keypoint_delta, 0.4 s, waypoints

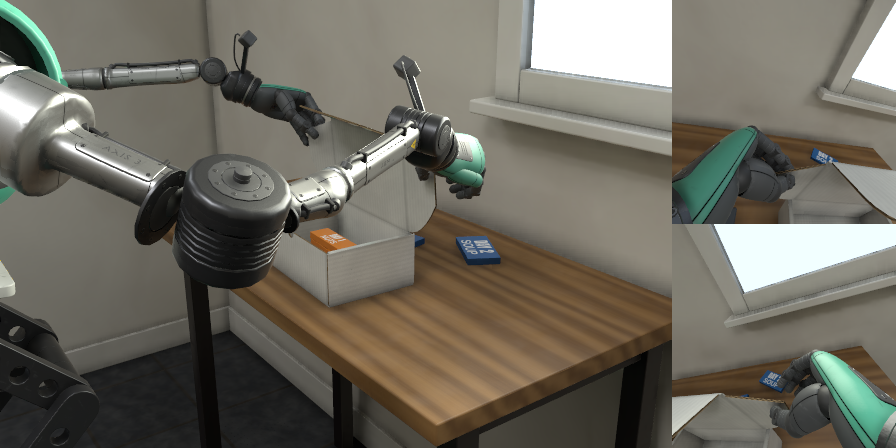R 144 311 1100, -24 61 76, 95 0 30, 26, tips 15 27 124, 21 68 125, 4 68 125, -13 67 121, -27 69 109. L -44 309 1398, 56 61 -56, -70 0 -71, 0, tips 15 -38 125, 21 -51 125, 4 -54 124, -12 -57 121, -28 -51 109. Base. Camera 1298, -1 33 94, 100 2 0

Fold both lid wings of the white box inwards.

R491500518510500504488500497t500505500i500493500m500493500r500493500l500491500 L500501500501499500501499500t502490497i500505498m500503499r500502499l500500500 B500500500
